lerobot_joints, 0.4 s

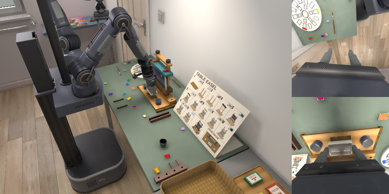R joints -9 42 -15 112 -31 18 26, 462 -213 74, 17 0 -99, 1 100 0, 77. L joints -54 -10 -57 109 -29 77 79, 334 335 330, 1 0 -100, -96 26 -1, 54. Torso joints 573. Base. Camera -22 -1257 911, 31 73 -62, 91 -41 -4
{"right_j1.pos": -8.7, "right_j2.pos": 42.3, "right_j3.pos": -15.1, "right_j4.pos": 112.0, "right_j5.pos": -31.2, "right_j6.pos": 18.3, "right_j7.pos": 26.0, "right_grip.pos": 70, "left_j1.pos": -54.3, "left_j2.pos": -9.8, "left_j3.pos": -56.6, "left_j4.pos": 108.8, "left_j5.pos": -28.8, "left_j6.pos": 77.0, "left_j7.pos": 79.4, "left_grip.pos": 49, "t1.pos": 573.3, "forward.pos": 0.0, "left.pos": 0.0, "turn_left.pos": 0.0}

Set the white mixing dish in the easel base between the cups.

{"right_j1.pos": -8.7, "right_j2.pos": 45.9, "right_j3.pos": -16.1, "right_j4.pos": 111.1, "right_j5.pos": -31.5, "right_j6.pos": 15.3, "right_j7.pos": 26.9, "right_grip.pos": 65, "left_j1.pos": -54.3, "left_j2.pos": -9.8, "left_j3.pos": -56.6, "left_j4.pos": 108.8, "left_j5.pos": -28.8, "left_j6.pos": 77.0, "left_j7.pos": 79.4, "left_grip.pos": 49, "t1.pos": 573.4, "forward.pos": 0.0, "left.pos": 0.0, "turn_left.pos": 0.0}
